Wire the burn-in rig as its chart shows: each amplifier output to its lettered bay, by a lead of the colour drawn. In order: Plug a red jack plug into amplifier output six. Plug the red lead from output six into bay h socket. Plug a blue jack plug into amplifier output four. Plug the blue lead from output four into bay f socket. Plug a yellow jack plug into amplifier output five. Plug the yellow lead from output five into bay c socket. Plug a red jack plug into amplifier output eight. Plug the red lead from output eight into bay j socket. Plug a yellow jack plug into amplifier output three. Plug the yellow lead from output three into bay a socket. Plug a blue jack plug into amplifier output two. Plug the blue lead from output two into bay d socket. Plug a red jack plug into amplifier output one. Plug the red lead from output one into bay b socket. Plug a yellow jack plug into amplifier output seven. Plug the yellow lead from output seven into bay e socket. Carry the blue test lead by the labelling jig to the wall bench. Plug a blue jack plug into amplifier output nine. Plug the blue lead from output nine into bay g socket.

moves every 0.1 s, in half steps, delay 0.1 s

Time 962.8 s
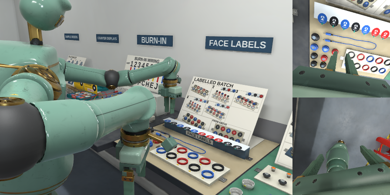C516 R502592368499600501480501402110e469527303 L535593512500600500566500424023e468555521

B521443499
B519448499
B517453500
B515458500
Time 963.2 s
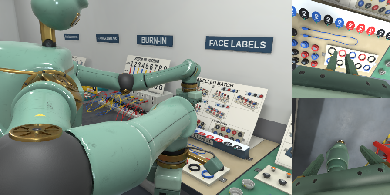C516 R519592348499600501480501402110e485527284 L553594492500600500565500424023e485555502

B513464500
B510472500
B507479500
B505487500
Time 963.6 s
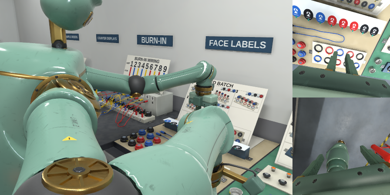C516 R529592336499600501480501402110e494527273 L563594480500600500565500424023e494555491

B502494500
hold
hold
hold
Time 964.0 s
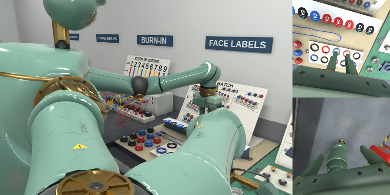C516 R530592335499600501480501402110e495527272 L564593478500600500565500424023e495555490

hold
L502502506
L505508512
L507534515
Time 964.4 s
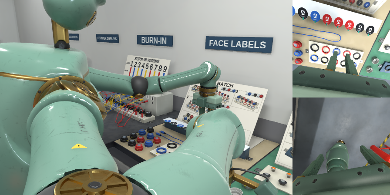C516 R530592335499600501480500402110e495527272 L565594480500600500565500424023e495555490

L510564518503498500500
L509586513
L505600506
L501602502
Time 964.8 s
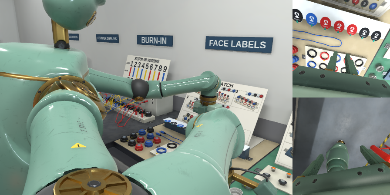C516 R530592335499600501480500402110e495527272 L566612483499600501566501425023e495560486

L500592500
L500570500
L500544500
L499526498
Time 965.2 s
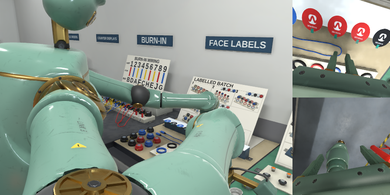C516 R530592335499600501480500402110e495527272 L566627483499600501566501425023e495563481

L499514498
L500506500
hold
hold
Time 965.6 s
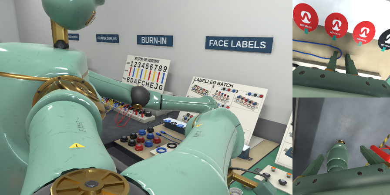C516 R530592335499600501480501402110e495527272 L566629483499600501566501425023e495563480

L500502500
L500500500500500500476
hold
hold
hold
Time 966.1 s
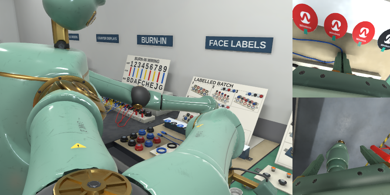C516 R530592335499600501480500402110e495527272 L567629483499600501566501425002e495563480

L497498500
hold
hold
L500500500
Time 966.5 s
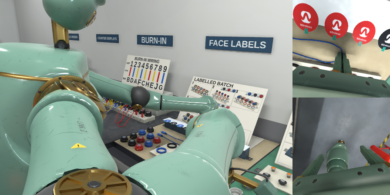C516 R530592335499600501480500402110e495527272 L566629483499600501566501425002e495564481

hold
hold
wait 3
L502500499
hold
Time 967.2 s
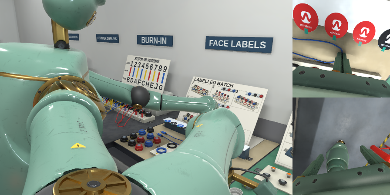C516 R530592335499600501480500402110e495527272 L566629483499600501566501425002e495563480

hold
hold
L498482501
L497458503
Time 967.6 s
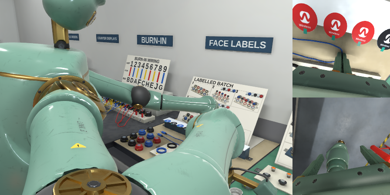C516 R530592335499600501480500402110e495527272 L567628482499600501566501425002e495563481

L496426501
L493398498
L493380498e502464530
L492374499
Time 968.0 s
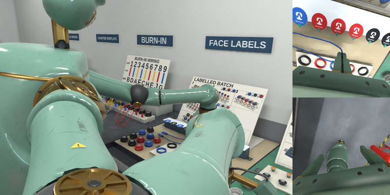C516 R530592335499600501480501402110e495527272 L566607482500600501566501425002e494560488

L494372500500500497500
L496372498502500490500
L497372500503500482500
L500370500505500472500
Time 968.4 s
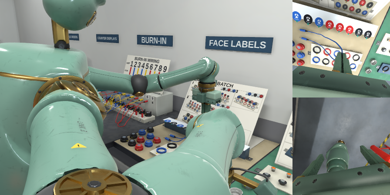C516 R530592335499600501480501402110e495527272 L565583482507600502566497425002e494550495

L503370500504500465500
L503372500504500462500e488464529
L499370493506500461500e491464521
L494366481507500459500e495458515
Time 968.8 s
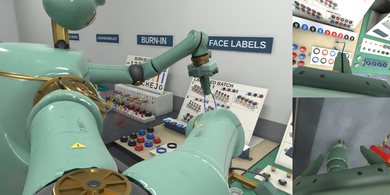C516 R530592335499600501480500402110e495526272 L566550482537593507562481424002e491541502

L485364455507502462500e499446508
L475366432507504465500
L475388434512512471500e499430498
L481418450518524481500e499446493
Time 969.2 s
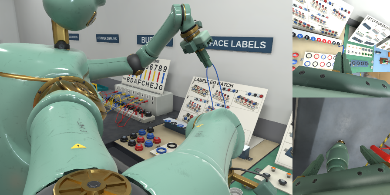C516 R530592335499600501480501402110e495527272 L562525471559580511554471421002e491527503

L491454474530542492500e503482492
L499484493541556502500e502502499
L503498500548562503500e500508503
L500498500549562502500
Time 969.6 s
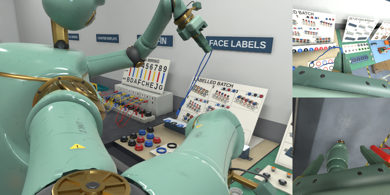C516 R530592335499600501480500402110e495527272 L561516466565575508522492403002e491525502

L497498497551564504500e502510499
L499498498551562504500
L500500500542554503500
L500500500533540501500
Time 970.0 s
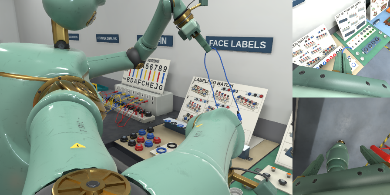C516 R530592335499600501480501402110e495527272 L561516466566575505474529408002e492528501

L499498498520524499500
L497498500510512499500
hold
hold
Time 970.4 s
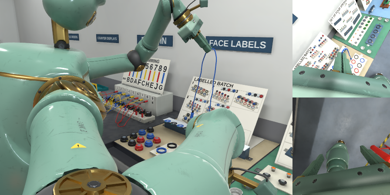C516 R530592335499600501480501402110e495527272 L561516466567574504460541418002e492529501

L500500500
hold
hold
hold
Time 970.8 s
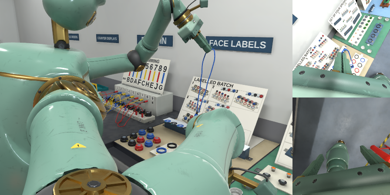C516 R530592335499600501480500402110e495527272 L561516466567574504460541418002e492529501

hold
hold
hold
hold
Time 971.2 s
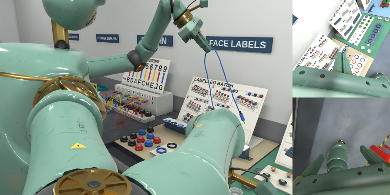C516 R530592335499600501480500402110e495527272 L561516466567574504460541418002e492529501

hold
hold
hold
B500501500
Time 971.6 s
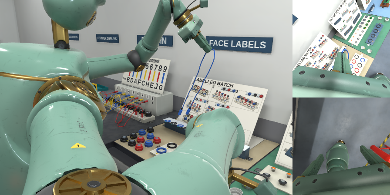C516 R530592335499600501480500402110e495527272 L561516466567574504460541418002e492529501

B498505500
B496512500
B494518500
B492523500
